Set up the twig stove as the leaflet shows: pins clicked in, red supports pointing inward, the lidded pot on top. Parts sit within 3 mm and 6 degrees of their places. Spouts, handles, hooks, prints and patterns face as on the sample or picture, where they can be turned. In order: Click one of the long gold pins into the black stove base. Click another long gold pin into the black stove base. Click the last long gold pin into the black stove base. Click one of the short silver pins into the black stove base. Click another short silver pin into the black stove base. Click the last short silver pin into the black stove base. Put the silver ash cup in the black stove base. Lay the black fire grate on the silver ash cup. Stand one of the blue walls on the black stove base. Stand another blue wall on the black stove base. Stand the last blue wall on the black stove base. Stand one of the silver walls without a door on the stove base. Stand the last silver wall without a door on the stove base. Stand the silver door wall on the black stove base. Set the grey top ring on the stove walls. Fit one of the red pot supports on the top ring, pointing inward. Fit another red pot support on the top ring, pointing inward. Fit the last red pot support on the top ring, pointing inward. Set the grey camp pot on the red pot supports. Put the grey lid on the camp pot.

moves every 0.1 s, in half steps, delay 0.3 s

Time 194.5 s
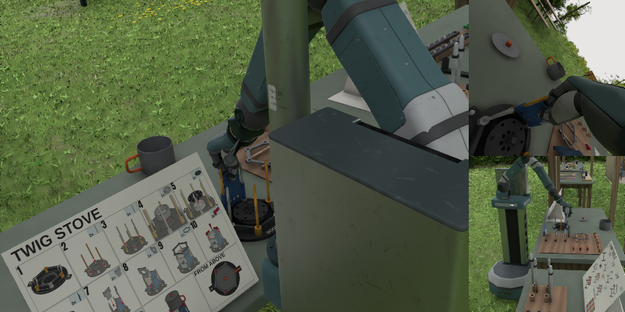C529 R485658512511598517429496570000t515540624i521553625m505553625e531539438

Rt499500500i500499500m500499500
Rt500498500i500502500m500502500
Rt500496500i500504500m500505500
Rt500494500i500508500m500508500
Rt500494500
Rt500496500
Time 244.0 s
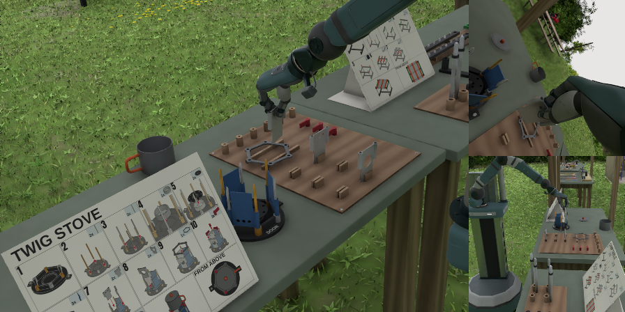C529 R511629529502595532410488543000t515541625i521554625m504552625e593537450

R493496495
R498498498500500502500
Rt500510496i500493497
R500500498
hold
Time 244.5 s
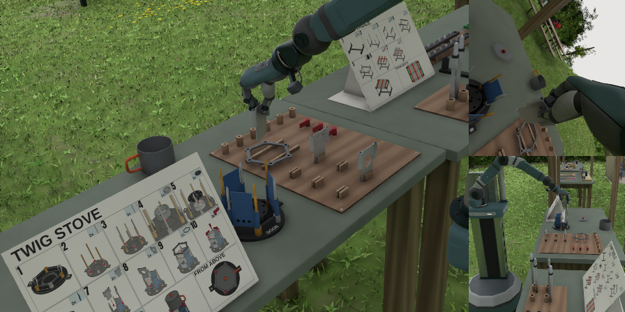C529 R505626526501595532409488539000t515541625i521554625m504552625e590538449

hold
R500500498 B502500501
B509500507
B518500516
B528501525
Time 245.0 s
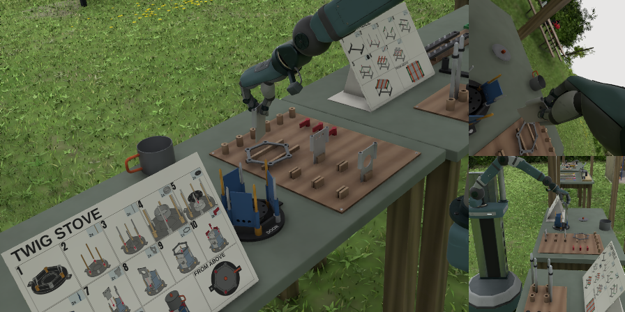C529 R504626526500595532409487539000t515540624i521553625m504552625e590538448

R500498502 B537501532
B545501538
R500500500 B552502544
B558503551
B562503554
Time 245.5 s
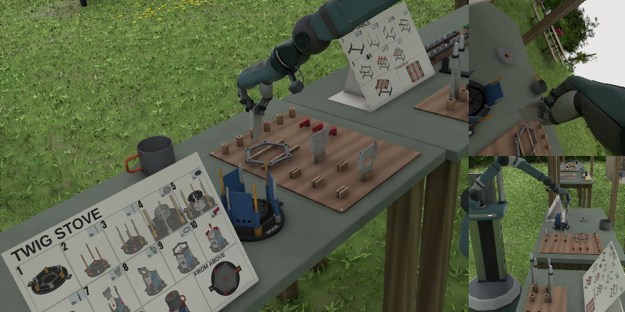C529 R503625526497595532406487531000t515540624i521553625m504552625e594538455

B566503556
B568504558
B568504560
R500500498 B567504557
B565504555
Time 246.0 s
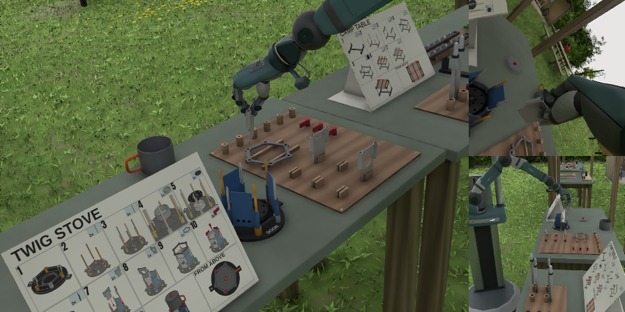C529 R499625526491595530402487512000t515540624i521553625m504552625e603538474

B562503553
B557503548
B551502543
R500500498 B544502537
B536502531
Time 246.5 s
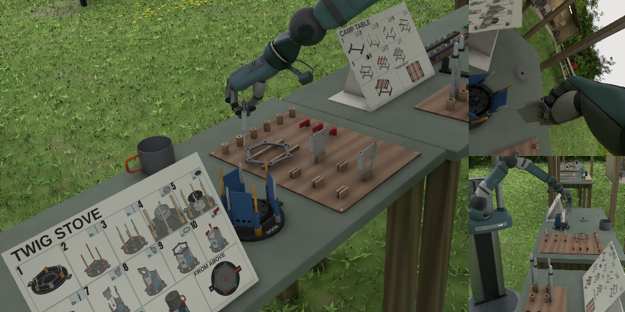C529 R495625525485595528401487490000t515540624i521553625m504552625e608538497

B526501523
R500500498 B517501513
R500498502 B508501506
B502501509
B499501520
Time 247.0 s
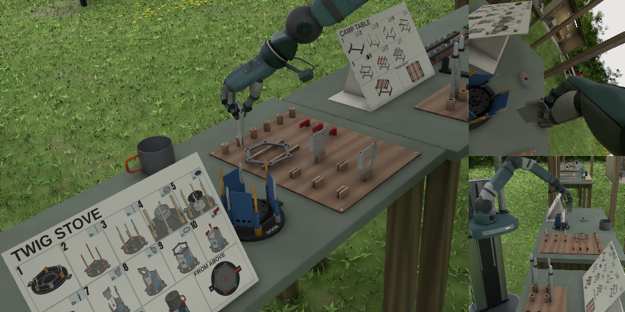C529 R493626524481595526403487478000t515540624i521553625m504552625e608538511

R501500496 B499501529
B500501523
R500500502
hold
hold
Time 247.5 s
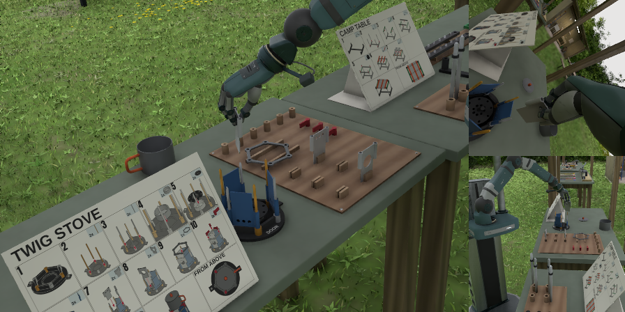C529 R492626515480595525405487473000t515540624i521553625m504552625e608538510

hold
hold
hold
R497500494
R491500483500496498500
R480502467501492496500
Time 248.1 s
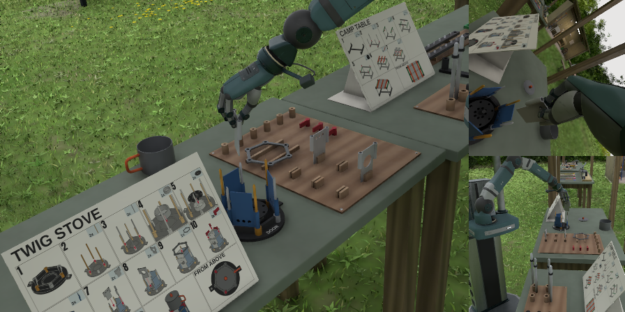C529 R492626514480595525405487472000t515540624i521553625m504552625e607538510

R467504453501490494500
R464508446501490492500
R466506445501490494500
R477502462501492496500
R490500479
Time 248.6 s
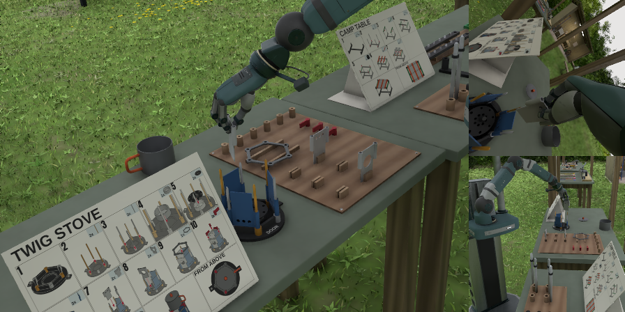C529 R487626508482595524406490468000t515540624i521553625m504552625e603541507

R497500492
R499500496
hold
hold
R500506500t499510497
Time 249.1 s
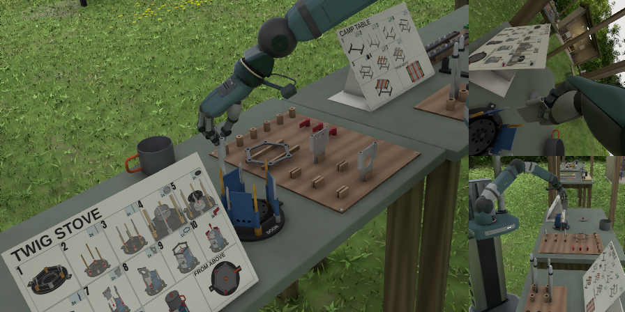C529 R482627499484596524407494463000t515540624i521553625m504552625e599547504

R500516500
R500532500
R502542502
R500542502496504499500
R500538502492508499500
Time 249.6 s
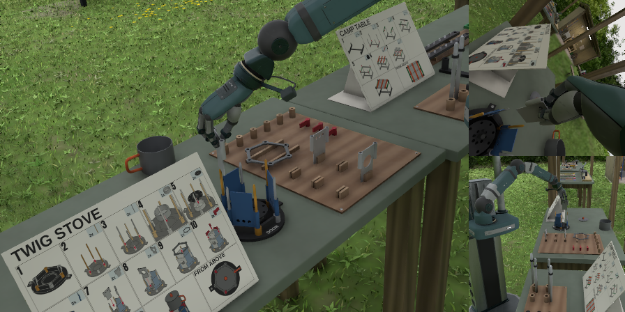C529 R482629499484596524407494463000t514540625i521553625m504552625e598548504

R500526502494508501500
R500514502
hold
hold
hold
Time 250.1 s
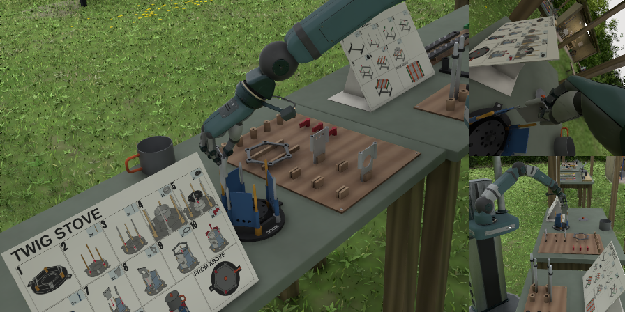C529 R482639499485597521406493467000t514540625i521553625m504552625e595552504

R502500500498502498500
hold
R500506502498504498500
R500510502498504498500
R500518502
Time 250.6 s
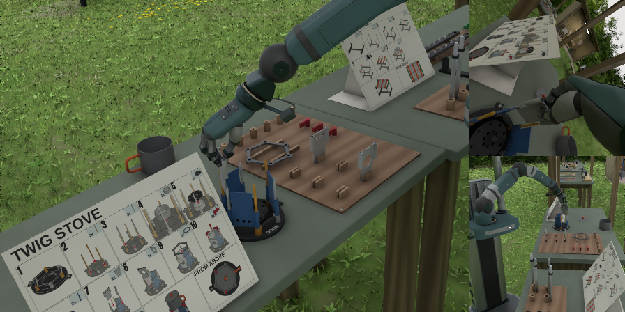C529 R482640499486597520405493468000t514540625i521553625m504552625e595552504

R500524500
R502522500
R502518498502496500500
R502512498506494501500
R500506498506492501500
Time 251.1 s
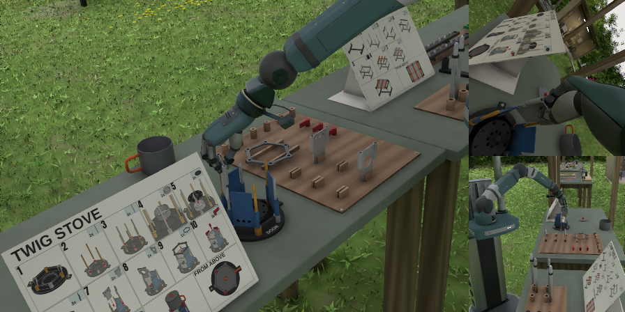C529 R482645499487597519405494470000t514540625i521553625m504552625e594554504

R502502498506494501500
R502502498504494499500
R502508498504496499500
R500514498502496500500
R500514500
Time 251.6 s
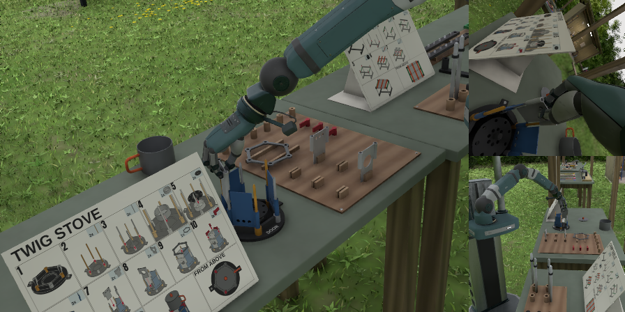C529 R482647499486596523407495464000t514540625i521553625m504552625e593555504

R502508500
R502504500
hold
hold
hold
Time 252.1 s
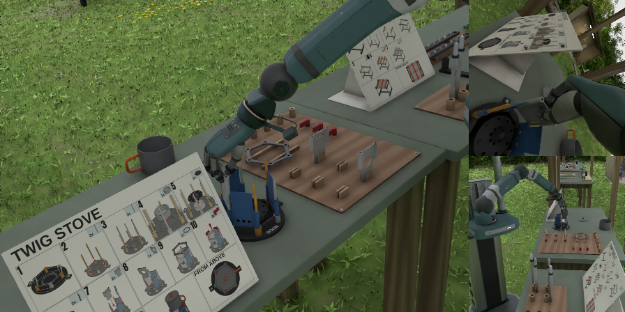C529 R482650499486596524407496462000t514540625i521553625m504552625e592557504

R500504500
R500510500
R500520500502498500500
R500530500
R500532500
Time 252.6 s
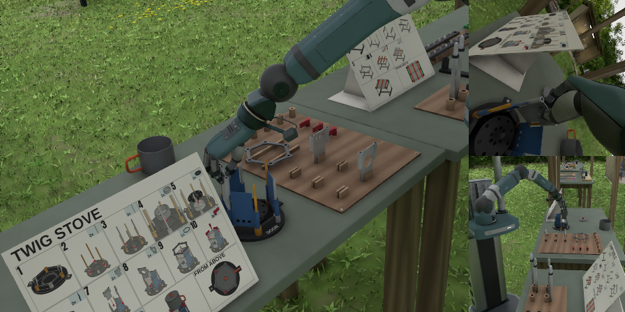C529 R482651499486596524407496462000t514540625i521553625m504552625e592557504

R502530500
R502520500
R502512500
hold
R500502500500500498500t500511496
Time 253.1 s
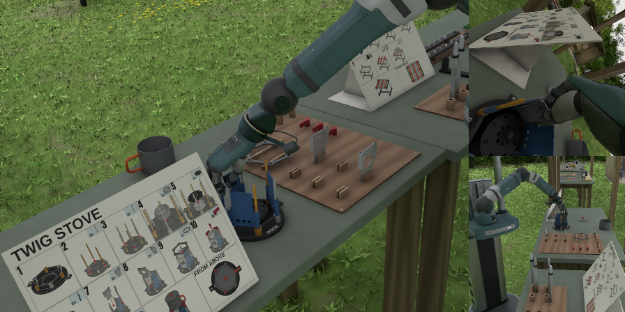C529 R482658499486596525408496462000t514541625i521554625m504552625e590561504

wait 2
R502502500t500508497i499495498m501497499
Rt500503499i500498499m500499499
Rt500499500i500501500m500501500
Rt500497500i500503500m499503500
Rt500495500i500505500m500505500
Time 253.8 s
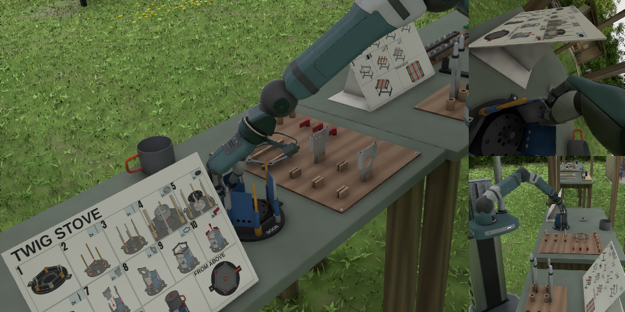C529 R482659499486596525408497462000t514541625i521554625m504552625e589562504

Rt500491500i500509500m500509500
Rt500494500i500506500m500507500
Ri500502500m500504500
R500498500t501500500
R500492500
